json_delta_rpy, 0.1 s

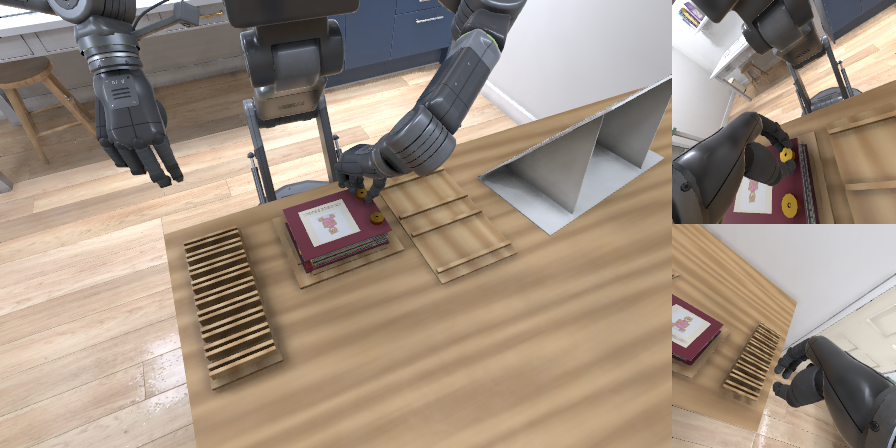R 422 -289 197, 0 0 -100, 100 1 0, 10, tips 15 34 124, 24 59 125, 7 59 125, -10 40 66, -22 39 60. L 433 19 60, -2 -1 -100, 92 38 -2, 16, tips 14 -32 124, 23 -61 125, 6 -64 125, -11 -43 56, -22 -42 51. Base. Camera 863 -176 556, -59 19 -79, 31 95 0

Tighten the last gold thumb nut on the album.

{"right": {"grip": 0.10}, "left": {"position": {"x": 0.1, "y": -0.8, "z": 0.5}, "rotation": {"roll": -0.1, "pitch": 0.1, "yaw": -3.2}, "grip": 0.01, "index": {"index_x": 0.4, "index_y": -1.3, "index_z": 0.0}}}
